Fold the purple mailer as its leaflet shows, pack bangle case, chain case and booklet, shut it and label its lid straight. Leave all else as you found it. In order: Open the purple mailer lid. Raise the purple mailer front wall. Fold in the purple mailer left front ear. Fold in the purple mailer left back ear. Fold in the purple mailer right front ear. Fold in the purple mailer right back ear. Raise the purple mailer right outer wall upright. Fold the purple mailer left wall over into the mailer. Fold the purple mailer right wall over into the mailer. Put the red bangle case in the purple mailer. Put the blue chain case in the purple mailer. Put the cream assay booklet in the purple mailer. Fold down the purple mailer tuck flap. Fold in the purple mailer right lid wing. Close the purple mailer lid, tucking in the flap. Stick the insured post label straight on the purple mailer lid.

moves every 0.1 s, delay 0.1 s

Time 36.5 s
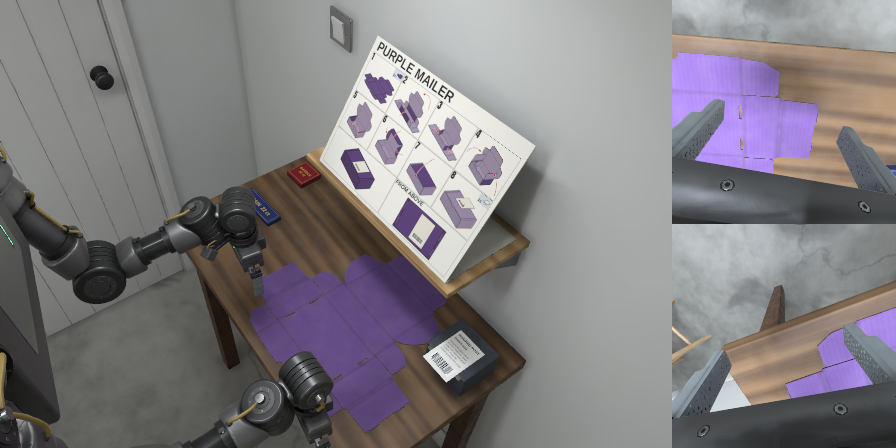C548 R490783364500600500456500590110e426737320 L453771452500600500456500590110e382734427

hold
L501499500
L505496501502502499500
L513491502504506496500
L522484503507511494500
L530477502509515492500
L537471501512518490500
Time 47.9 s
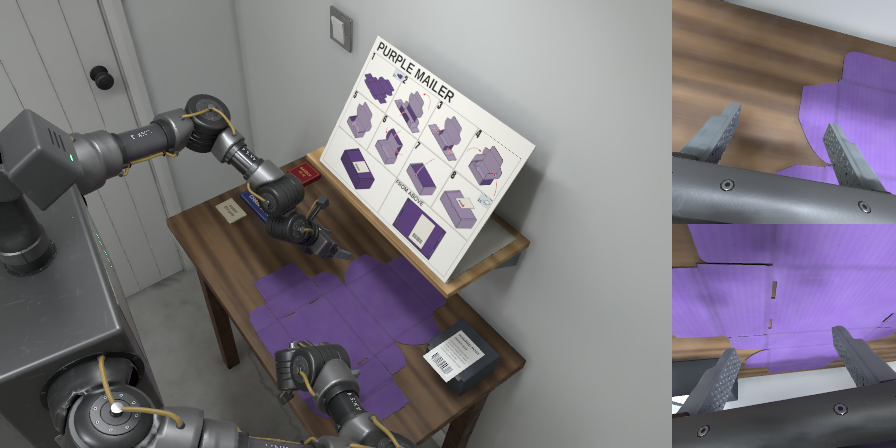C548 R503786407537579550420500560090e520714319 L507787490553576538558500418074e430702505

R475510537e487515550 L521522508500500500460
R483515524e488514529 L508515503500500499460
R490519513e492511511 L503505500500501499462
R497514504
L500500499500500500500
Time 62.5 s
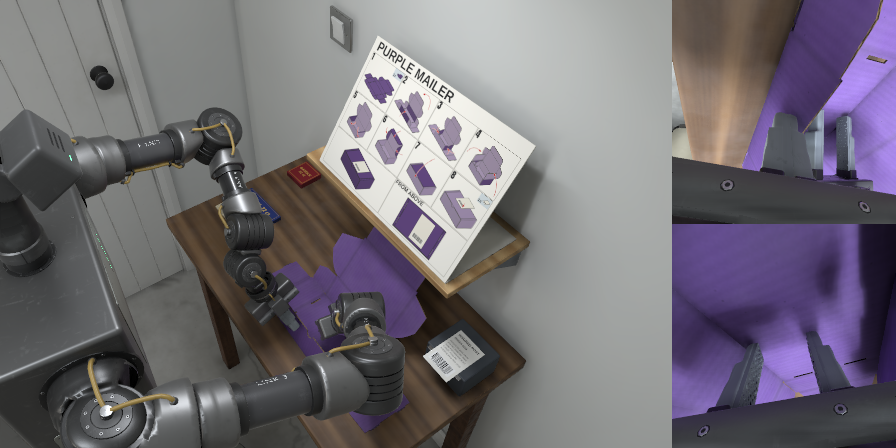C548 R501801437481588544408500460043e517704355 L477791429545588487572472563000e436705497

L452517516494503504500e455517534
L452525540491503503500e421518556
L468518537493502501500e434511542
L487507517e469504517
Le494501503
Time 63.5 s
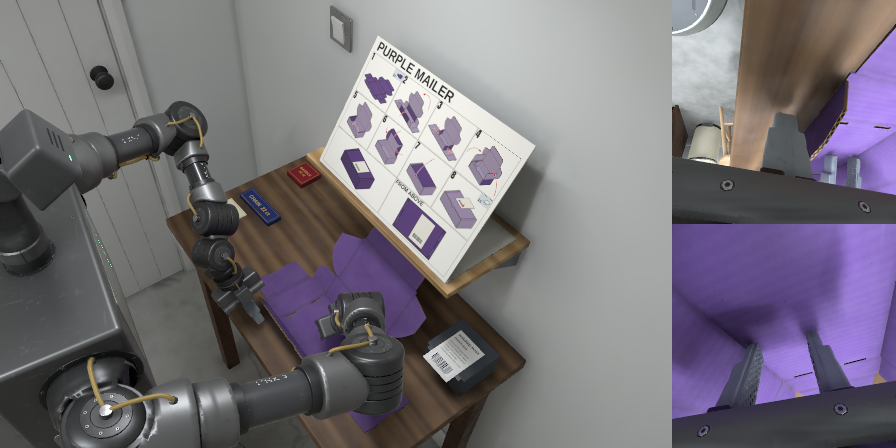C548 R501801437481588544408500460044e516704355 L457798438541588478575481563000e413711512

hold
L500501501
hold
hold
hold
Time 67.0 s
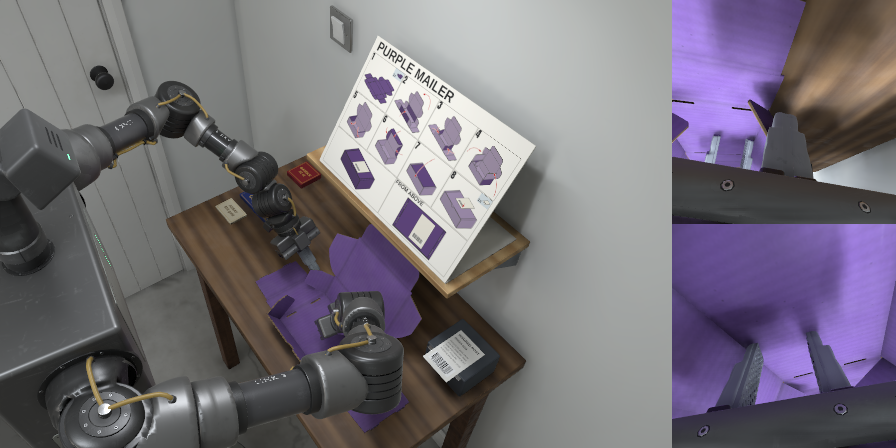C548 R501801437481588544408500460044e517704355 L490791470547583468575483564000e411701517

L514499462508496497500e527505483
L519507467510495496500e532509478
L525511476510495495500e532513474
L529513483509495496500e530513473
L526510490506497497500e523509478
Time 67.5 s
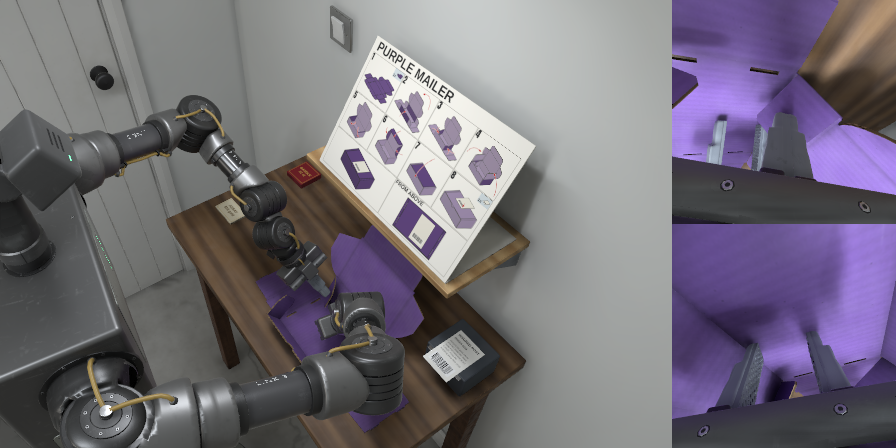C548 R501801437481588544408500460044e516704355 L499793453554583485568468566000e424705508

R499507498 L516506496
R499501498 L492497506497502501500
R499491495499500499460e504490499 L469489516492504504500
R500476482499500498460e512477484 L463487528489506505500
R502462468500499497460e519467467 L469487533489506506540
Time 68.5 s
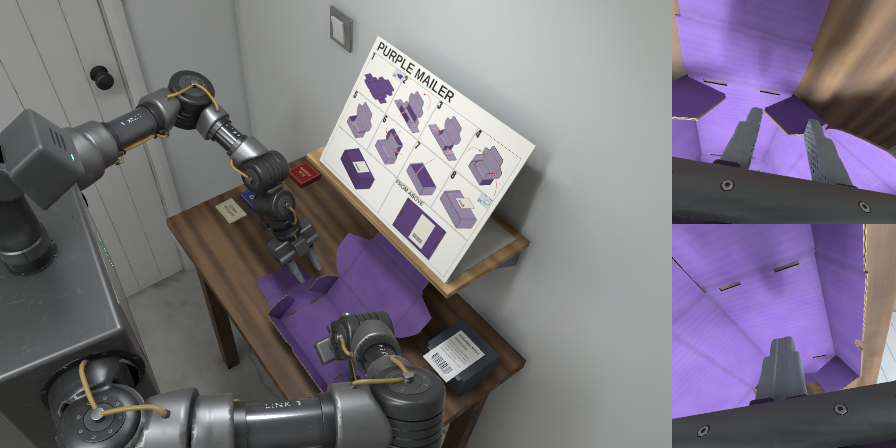C548 R503782409488589545411510456000e526687331 L487784462531593480578487561050e421692513

R481503440501496494500 L491495485513503519529
R481521451501497496500 L494498484512503518500
R486531465501498497500e491535463 L496501484511502517500
R493525481 L498506489507501511500
R497510493 L498511494
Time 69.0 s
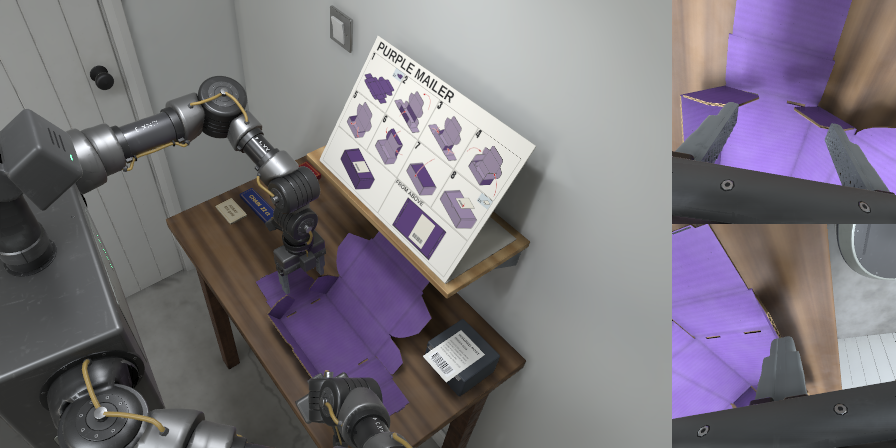C548 R496789384493589546414518452000e525692306 L483782455501600499583499557086e443683495

L498513499
L498512501500500499487
L498511500500500500500
L499512498499500501469
L501511497
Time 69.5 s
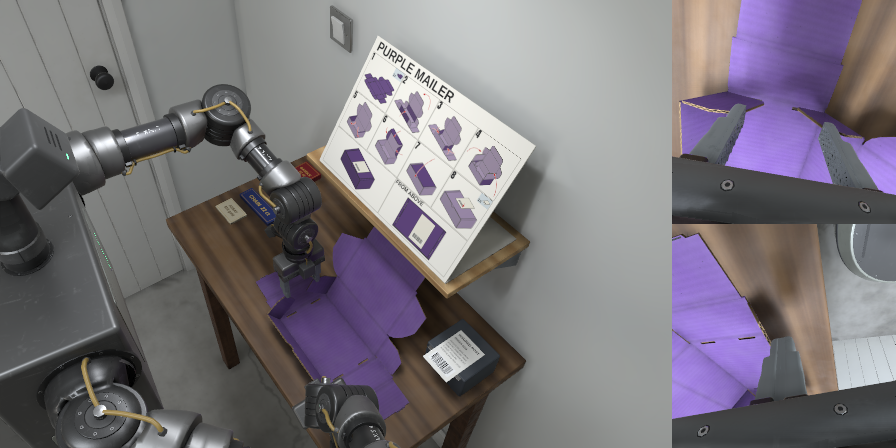C548 R495789383494589546414519452000e524695303 L482785454501600501582499557072e446686491

L500511498499501501475
L498513499
L498513499499500501473e501507497
L498514499e501507497
L499512499
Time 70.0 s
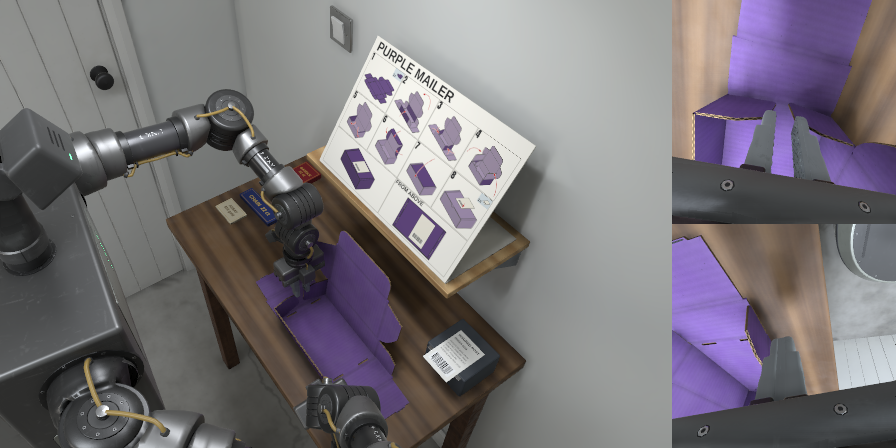C548 R495789383494589546414519452000e524695303 L482789453500600500582500557011e446688491

L499509499
hold
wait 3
R501501501
hold
hold
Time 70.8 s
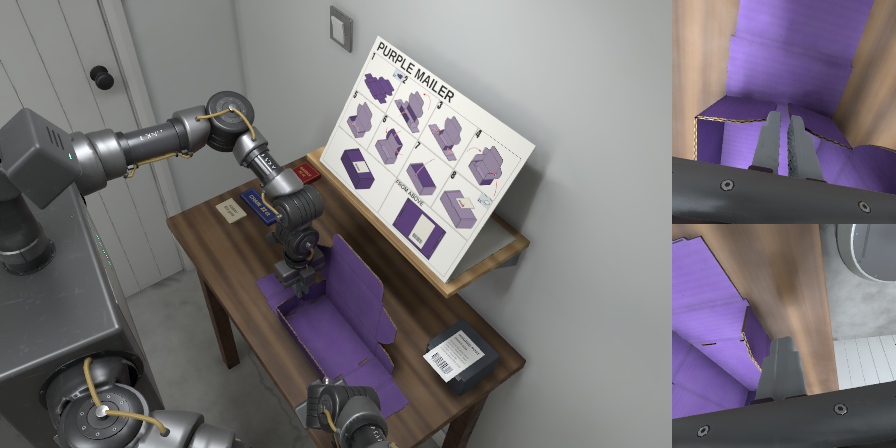C548 R495790383494589546414519452000e524695303 L482790453500600501582500557009e446689490

R501500501
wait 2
R507511506500501500500
R515521511
R524521511
R529513510499500501500
R526505517498499502500
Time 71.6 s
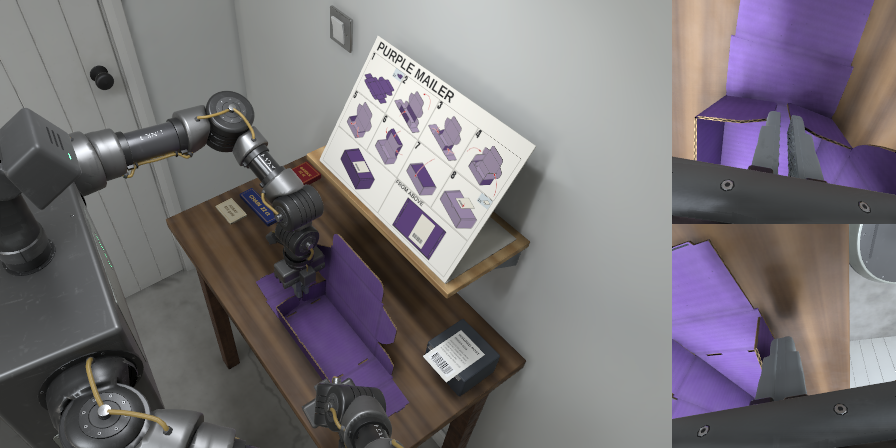C548 R500796387494589546414519453000e524698306 L482790453500600501582500557009e446689490

R520500528498498503500
R513497537498498503500e504495540
R506497541498498503500e503494543
R494497537498499503500
R483499530497499503500
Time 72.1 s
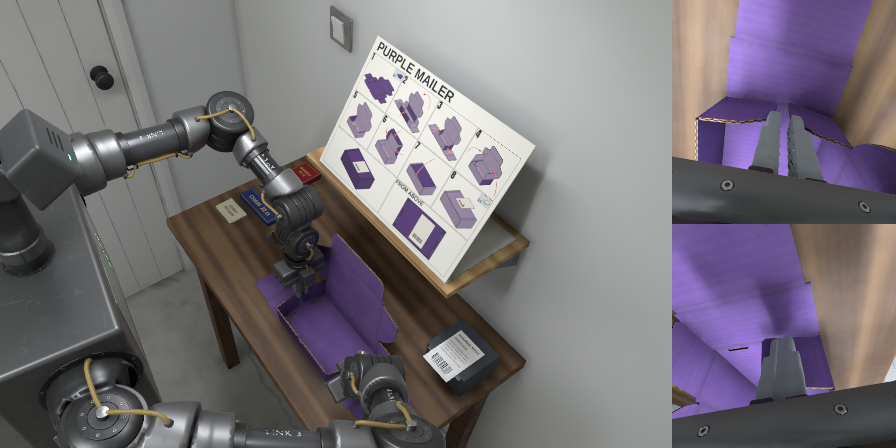C548 R509796401488590543415513449000e525697322 L482790453500600501582500557009e446689490

R474500519498498503500
R471501511498498503500
R475501504
R486500503
R510500499501501499500
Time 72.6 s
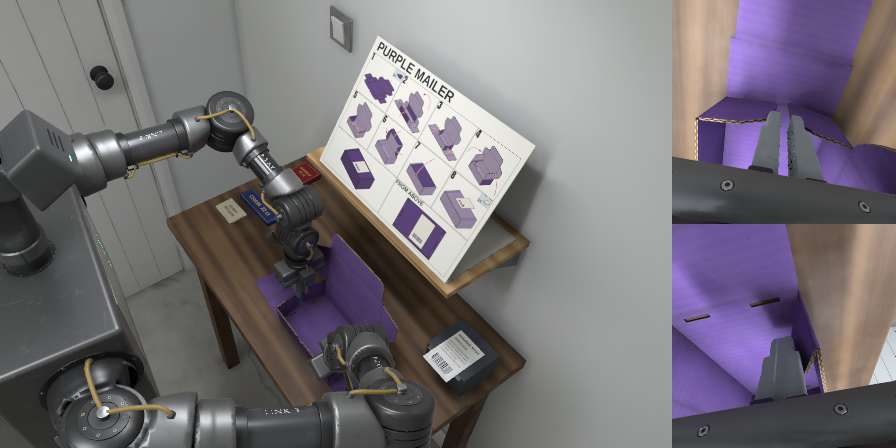C548 R497796410483591539415507447000e524698333 L482790453500600501582500557009e446689490

R531501493502501498500
R537501480502502497500e504493473
R533501471503502497500e503495467
R537498476504502499500e502494467
R546494486505501501500e501494474
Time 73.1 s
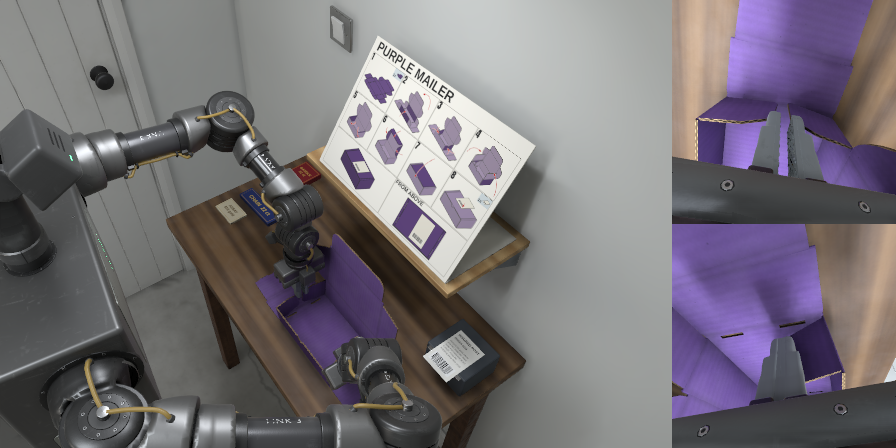C548 R508796403487590542415512449000e525697324 L482790453500600500582500557009e446689490

R553491493506500503500e501494484
R554491496506500503500
R552494506504501502500
R545498518502501501500
R523503531
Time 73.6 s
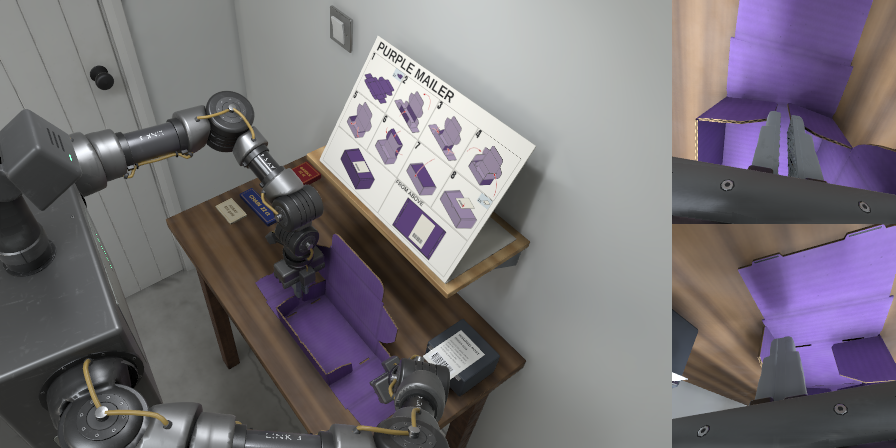C548 R534792399485585550414513452000e526695317 L482790453500600501582500557010e446689490

R500507533
R484508514501500499500
R479506489502501499500e501502480
R473503482504502499500e501501469
R466501491504503498500
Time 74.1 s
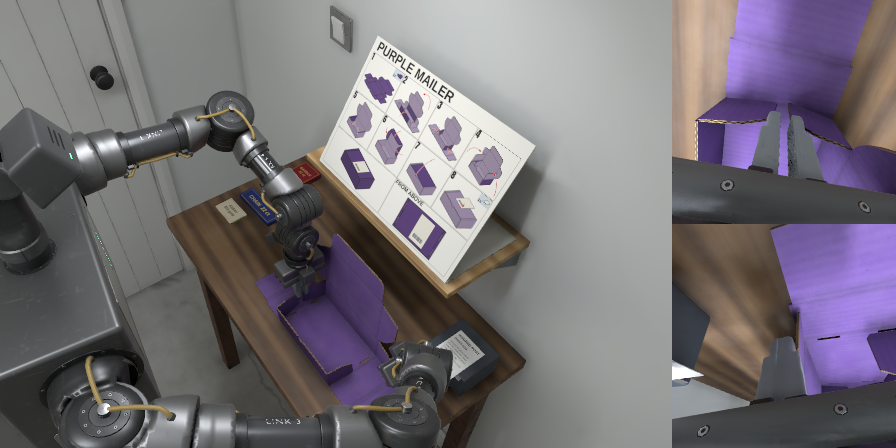C548 R534794408485584552413514452000e525698324 L482790453500600500582500557009e446689490

R462500506502503496500
R463500518500503494500
R468502526500503492500
R476503530500504491500
R491503533501505490500e497507532
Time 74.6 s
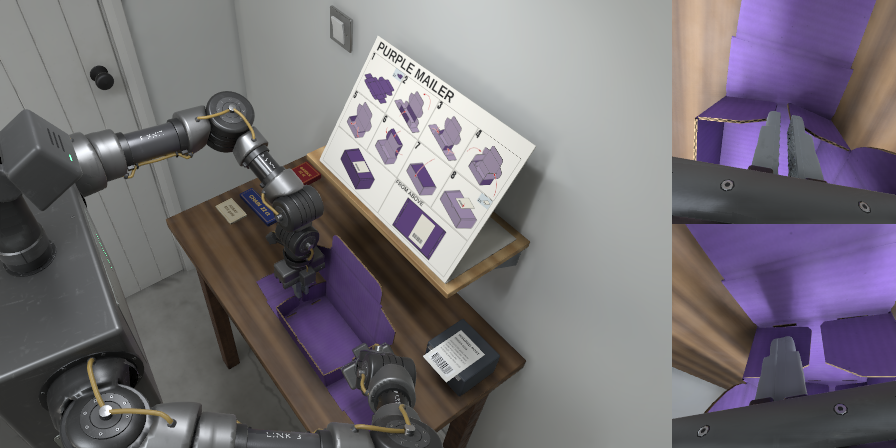C548 R517794411496583555413524458000e524701321 L482790453500600500582500557010e446689490

R502502534501505490500
R507501528501503493500
R506500516500501497500
R499500490499499503500
R494499467499496509500
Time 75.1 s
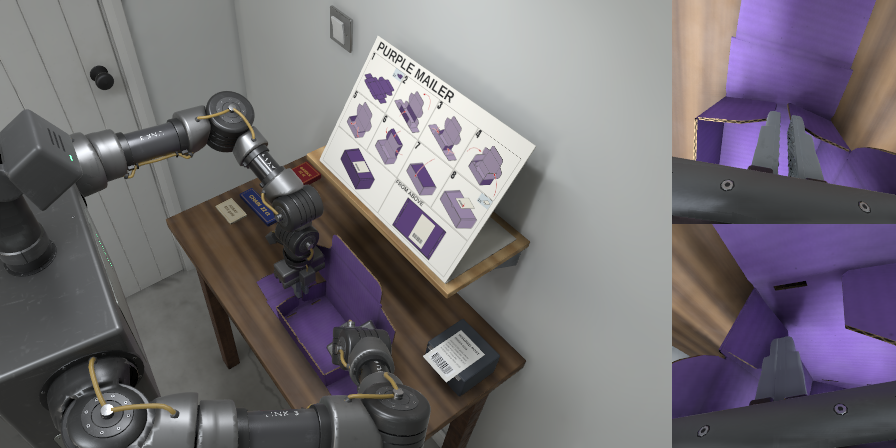C548 R516795424510582556414536463000e523704334 L482790453500600500582500557010e446689490

R506499456500494512500
R521498460499492511500e504487465
R524497469495484500500e505479487
R517497480492475488500e505475506
R512497485490470481500e505472517
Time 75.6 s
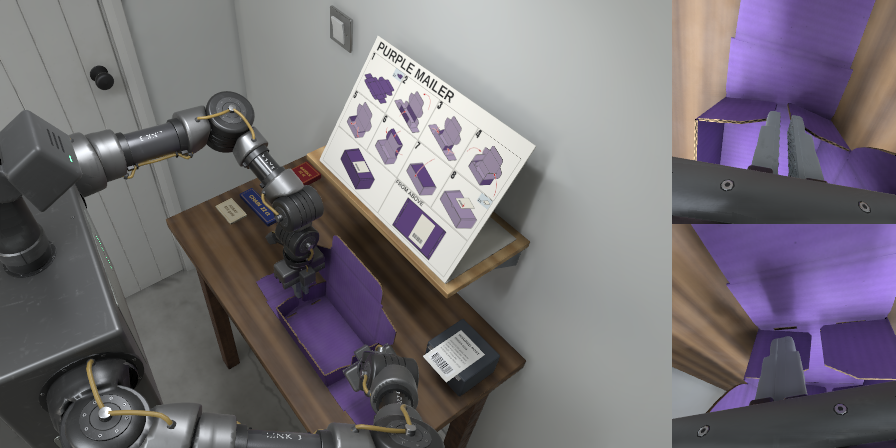C548 R520794407493584553416524450000e525698320 L482790453500600501582500557010e446689490

R512496485489468479500e503477516
R513497483489468479500e502483512
R514497483489469479500e501490506
R514496484489469479500e500492507
R514495486489469479500e500494505
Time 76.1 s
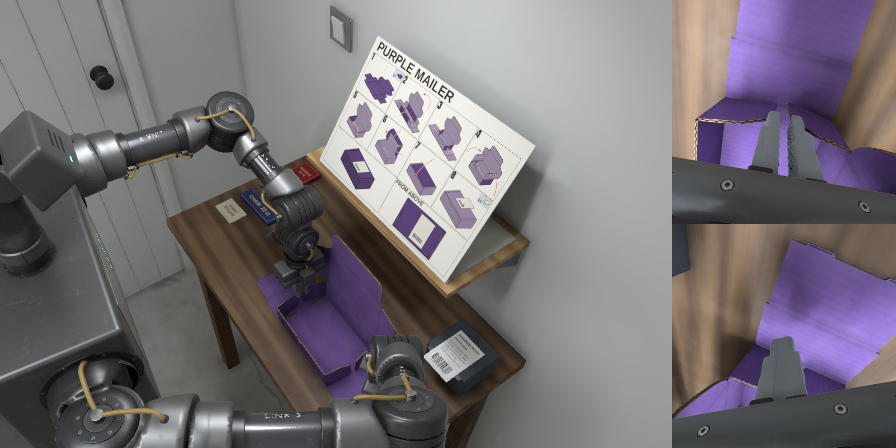C548 R527792398501594535467533412000e526688325 L482790453500600501582500557010e446689490

R514496487489469479500
R513497486489469480500e500496504
R514496488490469479500e500496501
R513500487490470480500e500502497
R515504485492475483500e500506490
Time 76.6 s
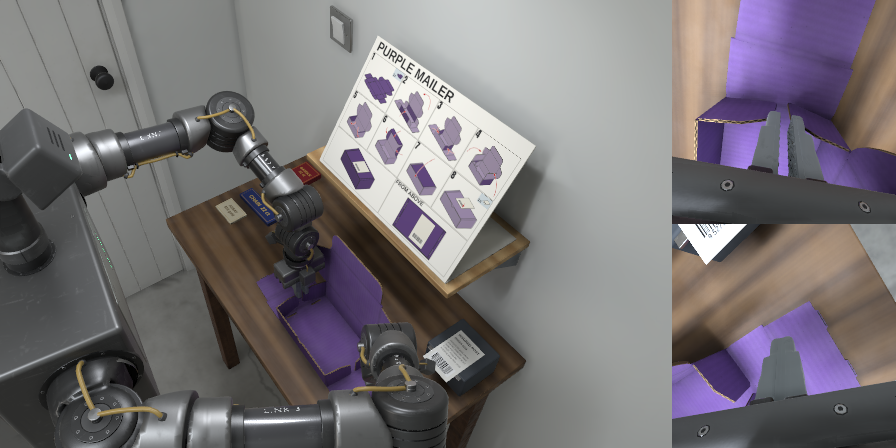C548 R533789391521595523529516406000e527685327 L482790453500600500582500557010e446689490

R517509481494482488500e500510482
R516516480497490493500e499517476
R514520482e497522479
R508515489e498514486
Re499506495
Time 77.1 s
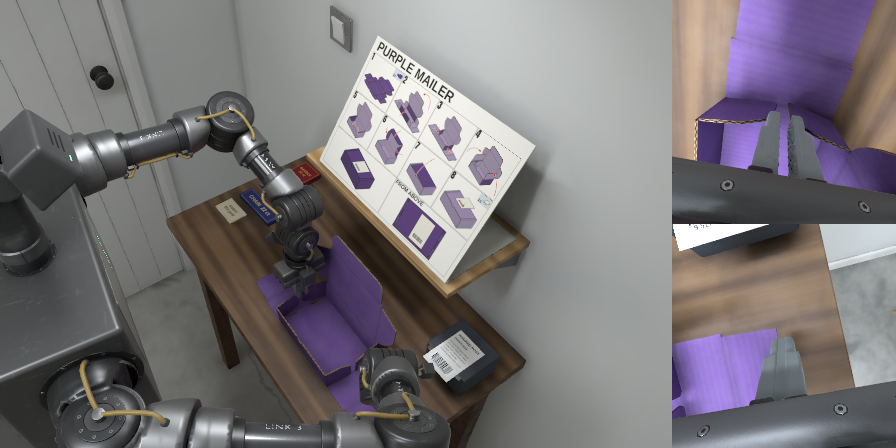C548 R541795382533592522556500417000e526691319 L482790453500600501582500557010e446689490

R500501500
hold
hold
R500510500
R500517499
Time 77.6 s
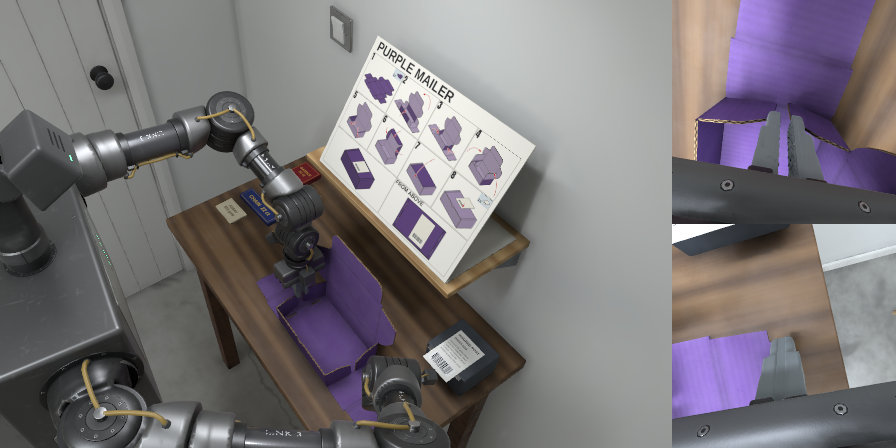C548 R541796381533592522556500417000e526693317 L482790453500600501582500557010e446689490

R499517500
R500512502
R498506505
R497502506
R497501506
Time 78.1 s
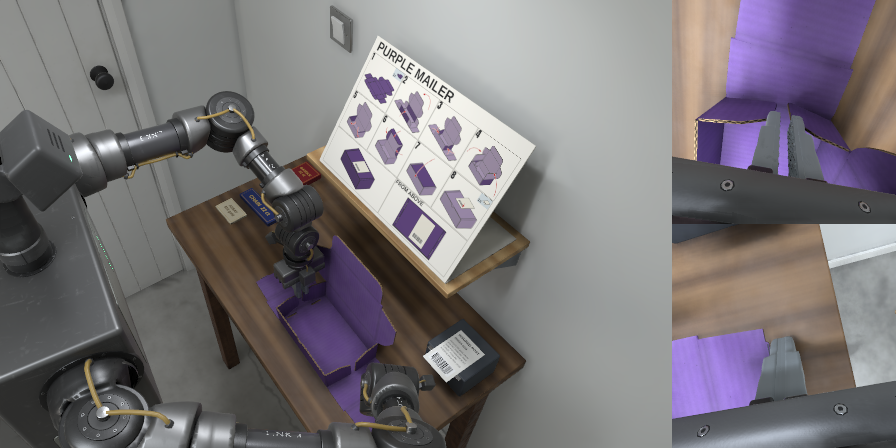C548 R541802381533592522555500417000e525697318 L482790453500600501582500557010e446689490

R498500505500500501500
R499498503
R499494504
R498488505
R497483507
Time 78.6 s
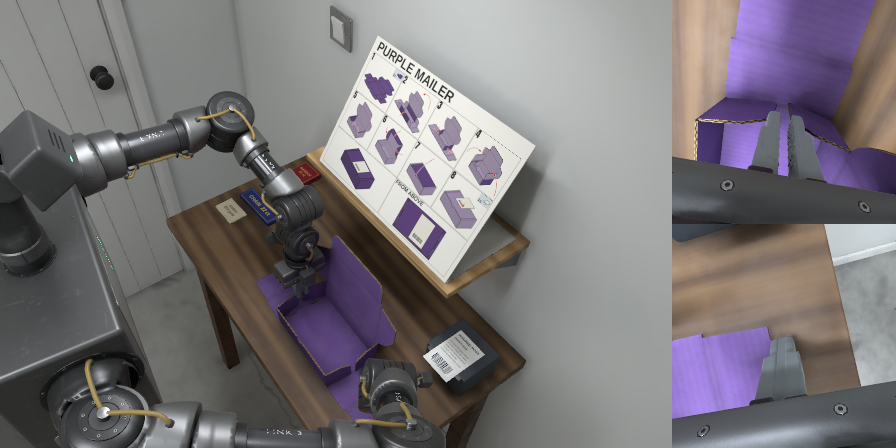C548 R540801382533592521555499417000e525697320 L482790453500600501582500557010e446689490

R495481510
R493480513
R490481517
R490484517
R500497502506500504500
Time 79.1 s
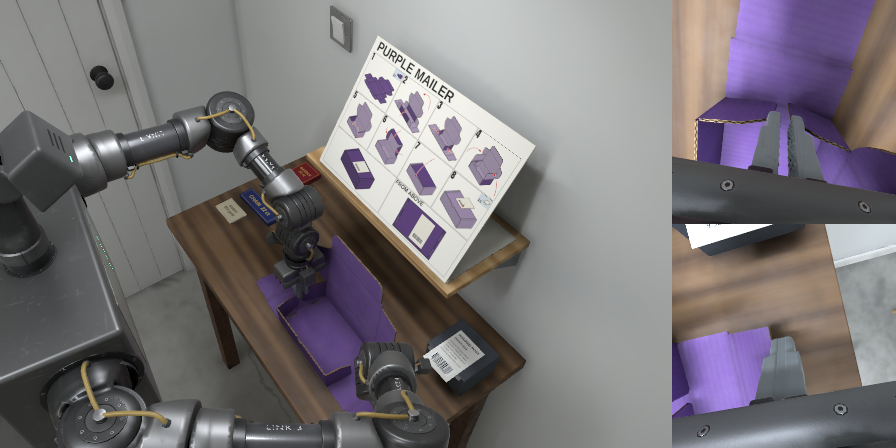C548 R538792385533592521555499416000e526691321 L482790453500600501582500557010e446689490

R510512485511500508500e497508457
R513526479516500511500
R509529485518499512500
R504521492513500508500
R502508499506500503500
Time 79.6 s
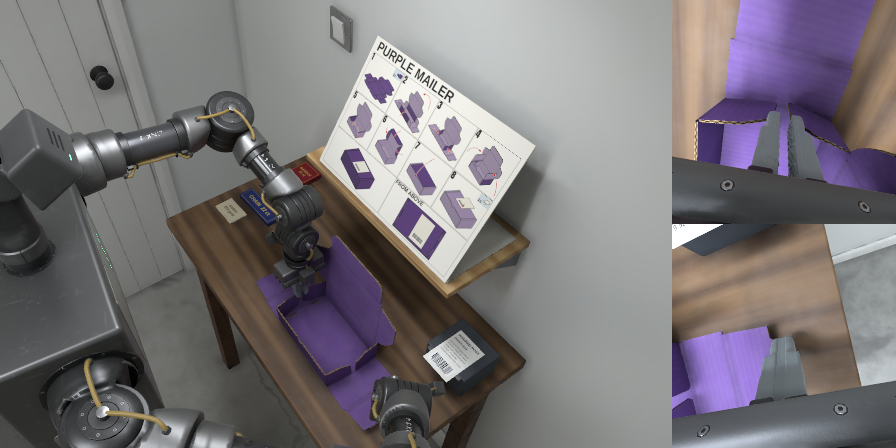C548 R540798381521590538554522418000e524696306 L482790453500600501582500557010e446689490

hold
hold
hold
hold
hold
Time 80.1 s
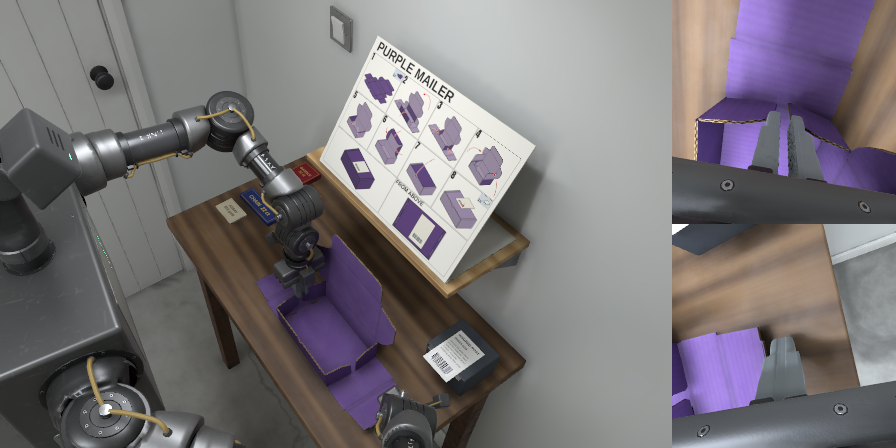C548 R541800381519589542553527420000e523699303 L482790453500600500582500557010e446689490

R501501499
hold
hold
hold
R498503505497500498500 L501503498499501500516
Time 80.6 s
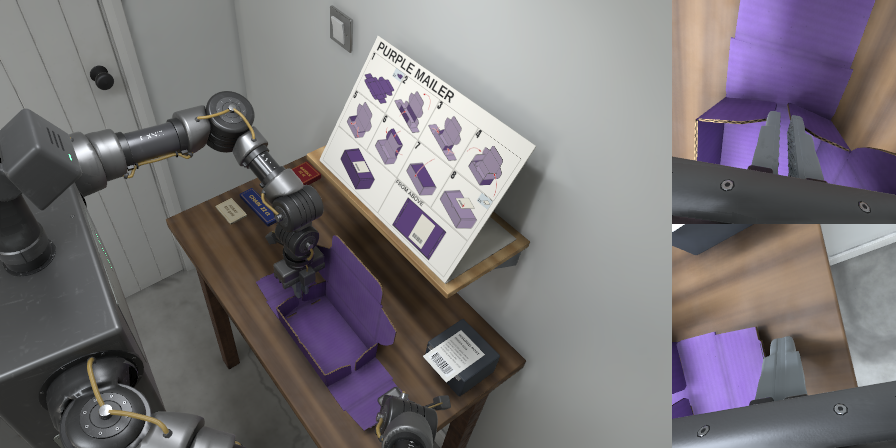C548 R541800380519589542553527420000e523699302 L482790453500600501582500557010e446689490

R496505509495500497500 L501499496499502500520
R496497510500500499500 L501498497
R497487508508500502500 L500501498
R495478509515501505500 L500505499500500500500
R493473512518501507500
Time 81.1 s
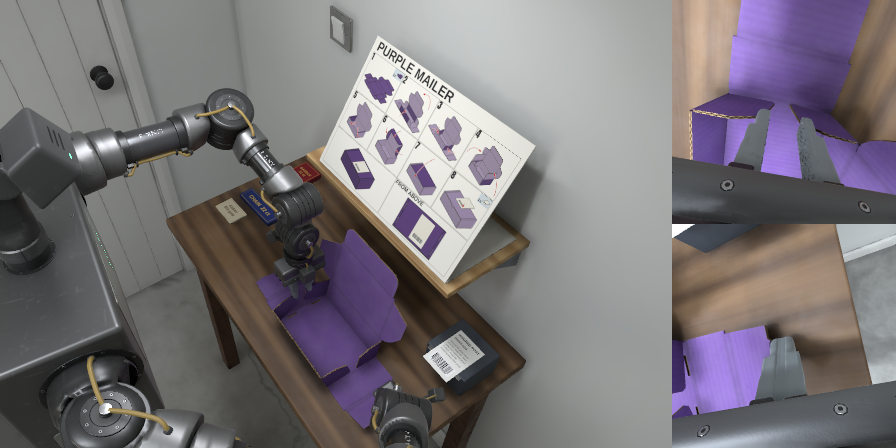C548 R539799383520588543553527420000e523699303 L482788452500600500583500555028e447687490

R490471516519502508500 L500505499
R489472519518502507500
R488475520513502504500e498499492
R488476521507502499500
R486477524501503495500
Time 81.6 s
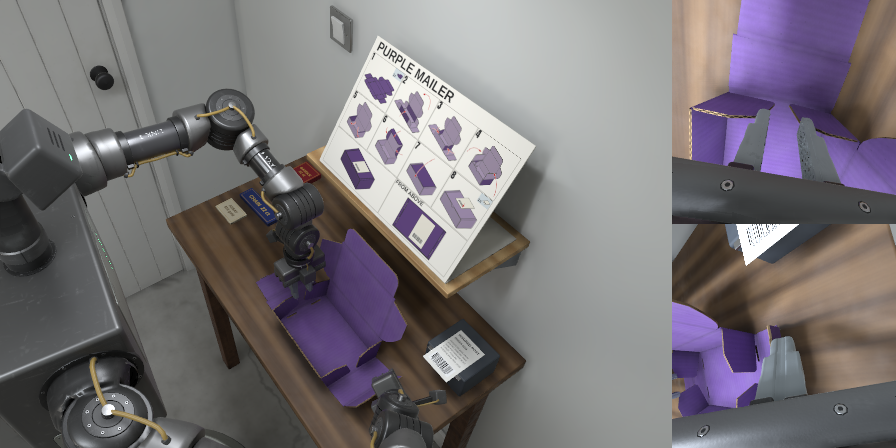C548 R534785391513573567546555430000e521699292 L482788452500600501583500556029e447688490

R485478527498504492510
R485483527497504490500 L499507500
R485489525496503490535 L499509500499500500484
R486497522495503490500 L499511500
R488502520494502491538 L499513500
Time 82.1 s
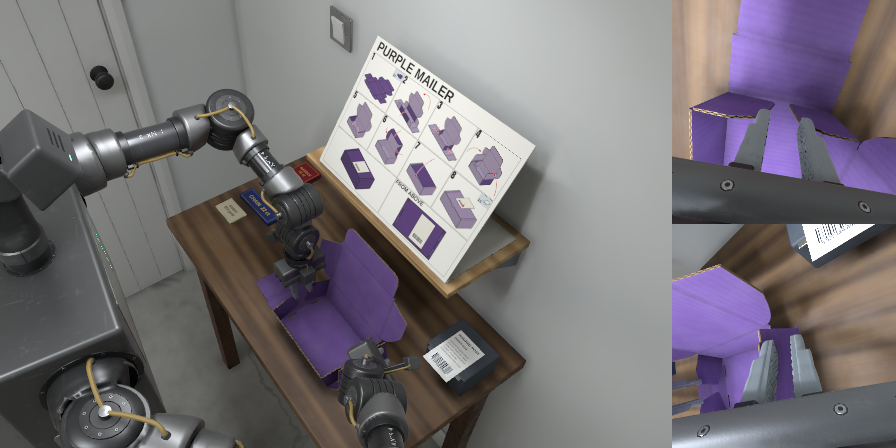C548 R527775403527572564549547427022e524697302 L482788452500600500583500556028e447688490

R489507517494501493500 L500509501
R490511515494500495521e502502535
R492517513495500498500
R494520512497499501500
R495521510497499502500
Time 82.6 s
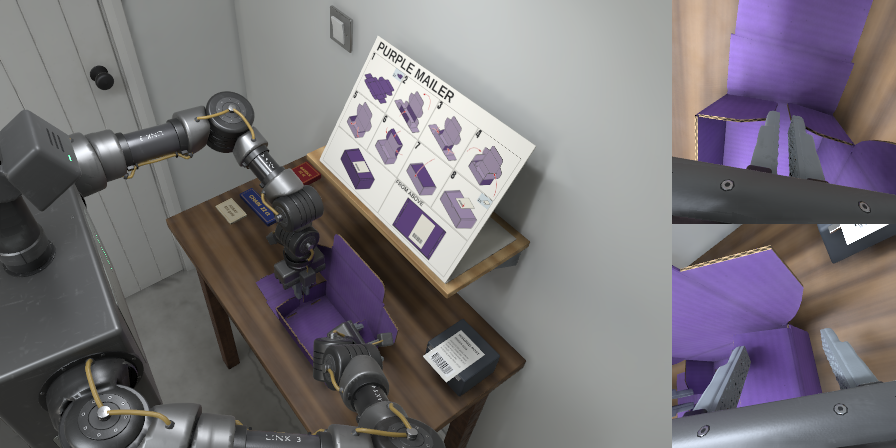C548 R521778411536574557552534422070e525699319 L482790452500600500583500556011e447689490

R495520509496499501500
R496517507495499499500
R497516504493499499500 L500507500500500500500
R497516504491499499500
R498518505489499498494
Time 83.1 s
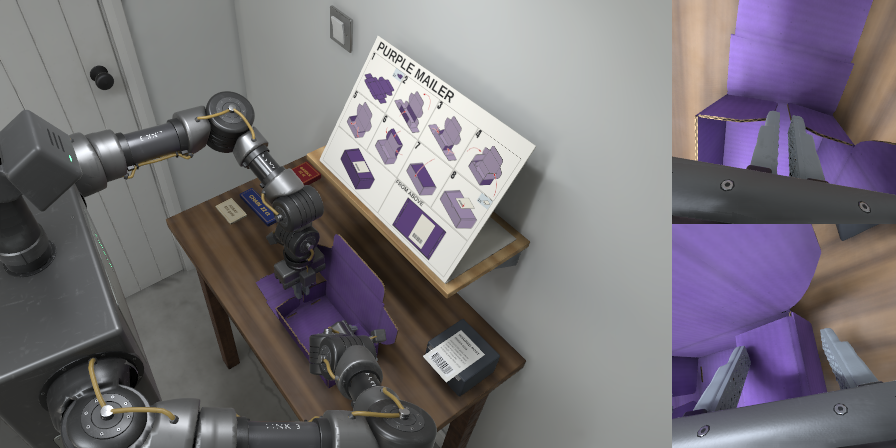C548 R518787415535578552553529421070e523703328 L482790452500600500583500556011e447689490

R499518504488499498500
R501517501487499498487
R503516498487500498500
R505515496488500498487
R505513495490500498500
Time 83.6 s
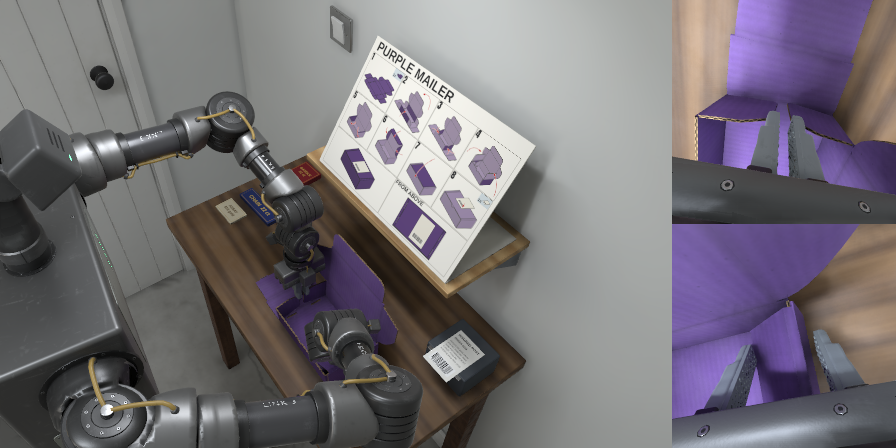C548 R517795416537586536555511417057e521704342 L482790452500600500583499556011e447689490

R505510494492500498460
R504507495495500499460
R504505496498500500470
R503503498
R502503499
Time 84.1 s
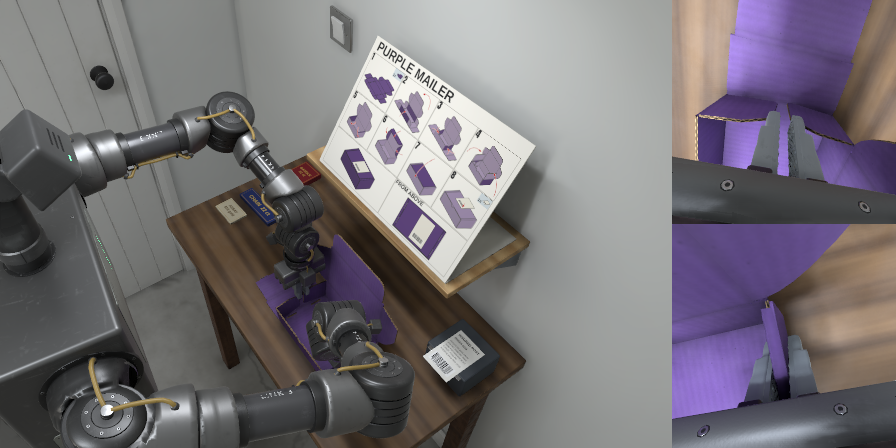C548 R520800413539588526556500417009e519705347 L482790452500600501583499556010e447689490

Re500499500
hold
hold
R502501500502500496508
R502501500505500492500
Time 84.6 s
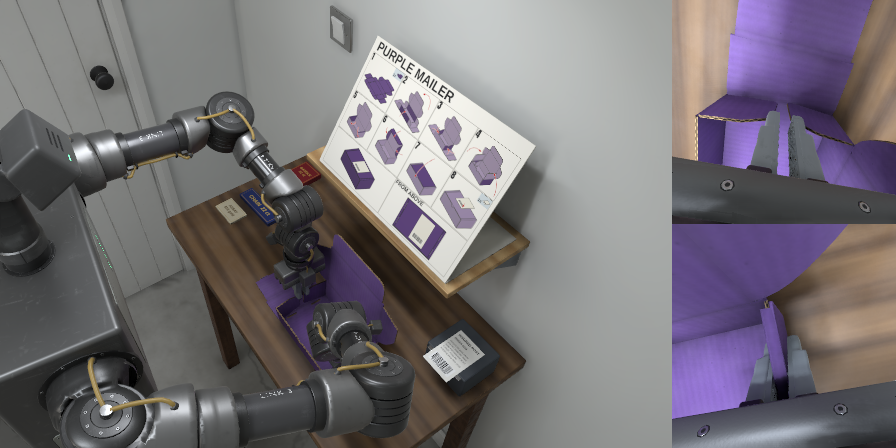C548 R520800413539588526556500417009e519705347 L482790452501600500583499556011e447689490

R502504500507499489500
R501507500506500491500
R501512500505500492500
R501516500
R501517499
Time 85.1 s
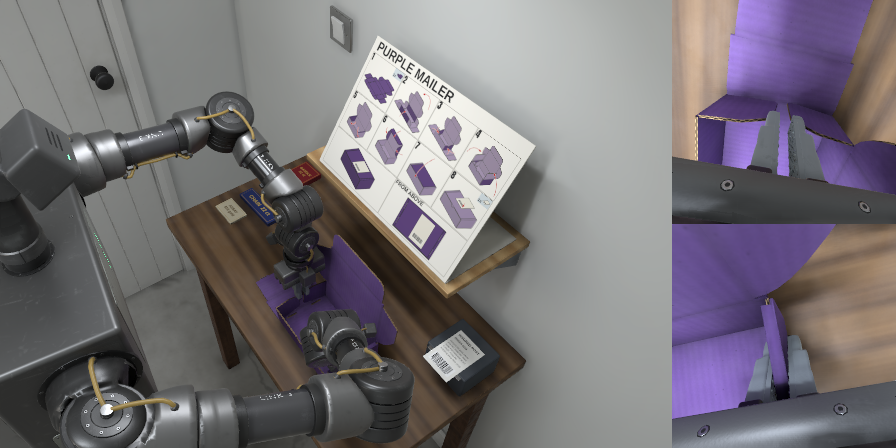C548 R520799413546583531556500417009e519707346 L482790452501600501583499556011e447689490

R501516499 L500506499
R501510499 L501501498
R501504499503499496500 L502494496
R501503500 L503485495
R501503500503499496500 L502478497500502500497
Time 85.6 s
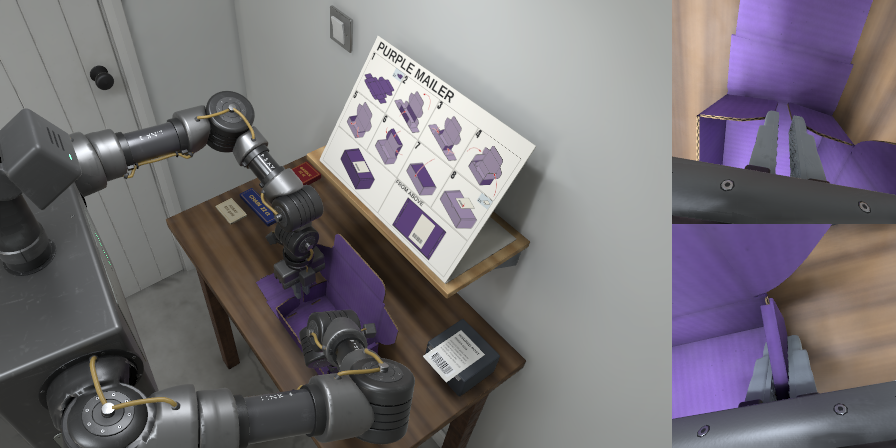C548 R520800413546583530555500417009e519707345 L482789452500600500583500556013e447689490

L495482508504514499500e501480502
L489493520508528499497e498480504
L486499528510535499500
L486500528510537498497
L486500527510536498500
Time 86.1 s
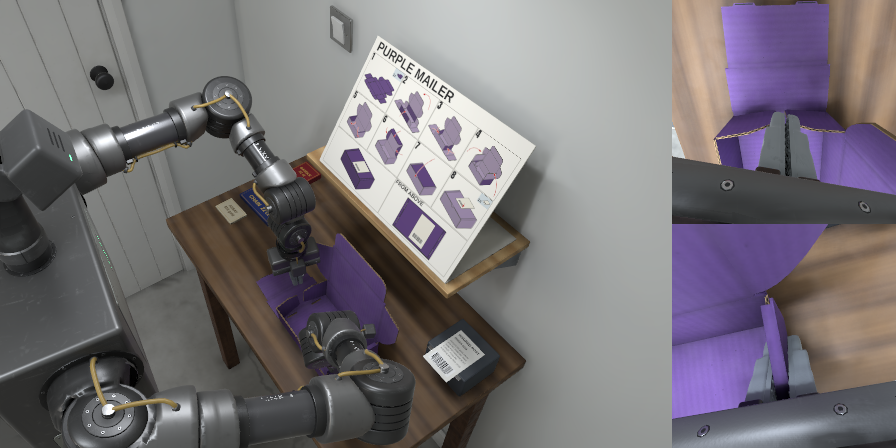C548 R520799412547583531555500417009e519707345 L479782458503600509596495526002e446680492

R501504500 L486500527511536498500
L488503528511536498500e485499517
L490506530510536498500e479506524
L492511534510536498500e470516531
L493515536510537498500e463520533
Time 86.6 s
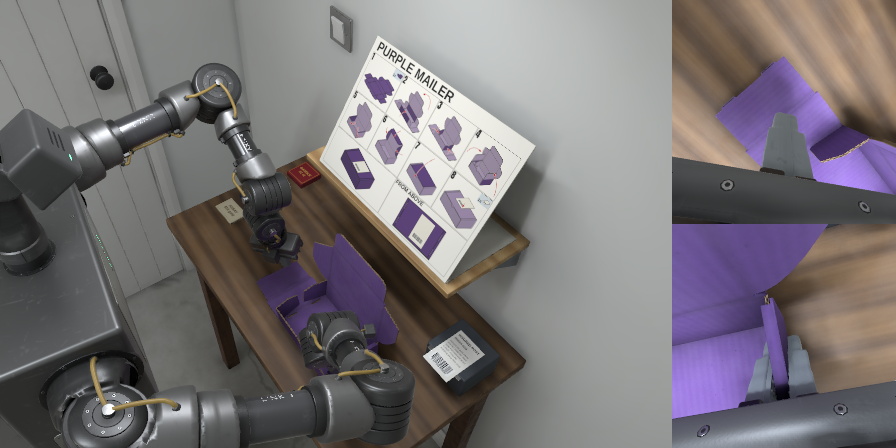C548 R520799412547583531555500417009e519707345 L472783472517596521592492462000e439678500

L495517533510536498500e459524532
L497517529510533498500e460522528
L498522520507520499500e472523517
L499525512503509499500e485520506
L500518504e494513501
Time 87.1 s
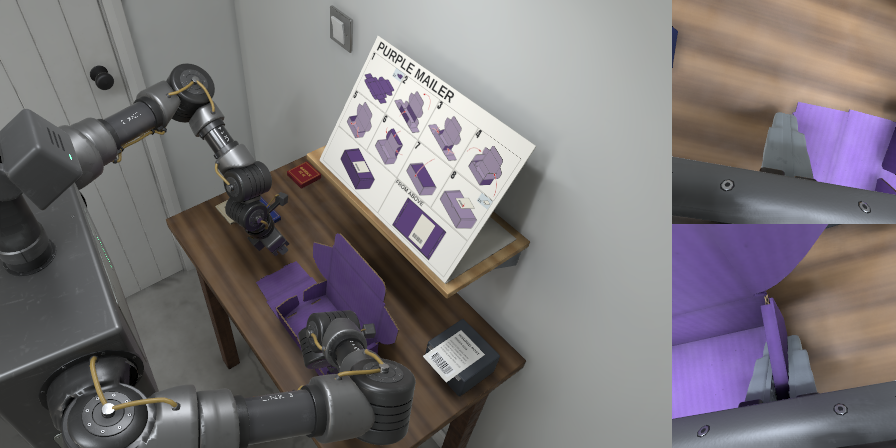C548 R520799412547583531556500417009e519707345 L469792488532592522557500418000e421689514

Le497505501
hold
hold
hold
hold
